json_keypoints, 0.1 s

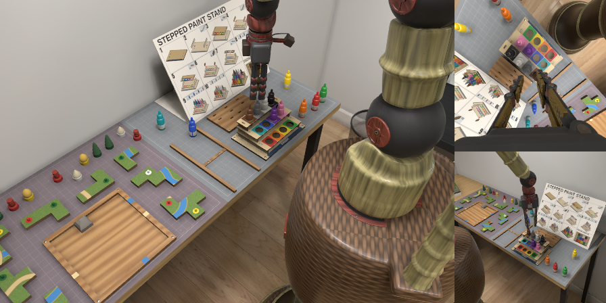R 339 -398 973, 0 -2 -100, -25 97 -2, 32. Base. Camera 229 581 1722, 14 -68 -72, -98 -20 0
{"arm": {"points": [339.3, -396.5, 1093.4, 345.5, -423.4, 973.8, 332.8, -373.4, 973.0]}, "base": [0.0, 0.0, 0.000]}

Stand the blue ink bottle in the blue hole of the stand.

{"arm": {"points": [391.5, -382.1, 1085.2, 398.0, -408.1, 965.4, 385.4, -358.2, 965.0]}, "base": [0.1, 0.1, 0.000]}
